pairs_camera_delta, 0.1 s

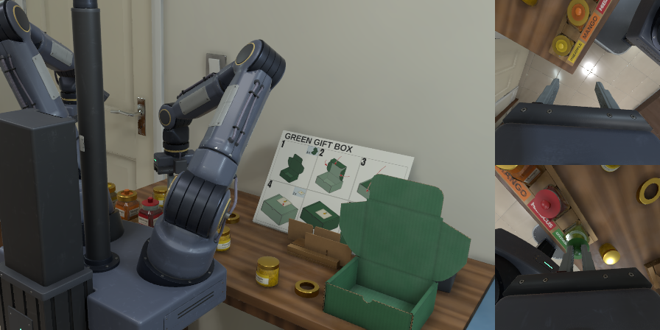R -194 83 1473, -4 95 31, 91 -10 41, 14. L -491 -61 1554, -4 95 31, -15 30 -94, 70. Base. Camera 686, 4 -95 -31

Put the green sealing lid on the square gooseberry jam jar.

R: position x=-4 y=+3 z=+3 rotation rx=+0.3 ry=-0.1 rz=+0.2 grip=-6 | L: position x=+0 y=+0 z=+0
